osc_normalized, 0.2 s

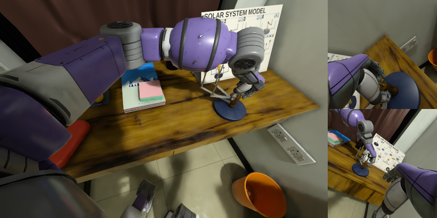R 399 -337 200, 21 15 -97, 79 56 26, 96, tips 15 -12 123, 21 106 124, 4 106 125, -13 107 122. L 583 -68 85, 6 6 -100, -73 68 -1, 34, tips 16 -23 124, 24 -71 125, 7 -71 125, -10 -40 64. Base. Head 30 55. Camera 182 36 417, 50 29 -82, 50 -87 0

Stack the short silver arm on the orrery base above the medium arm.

[0.000, 0.000, 0.000, 0.000, 0.000, 0.000, -1.00, 0.000, 0.000, 0.000, 0.000, 0.000, 0.000, 0.000, 0.000, 0.000, 0.000, 0.000, 0.000, 0.002, -0.002, 0.015, 0.000, 0.000, 0.000, 0.29, 0.000, 0.000, 0.000, 0.000, 0.000, 0.000, 0.000, 0.000, 0.000, 0.000, 0.000, 0.000, 0.000, 0.000, 0.000, 0.000, 0.000]
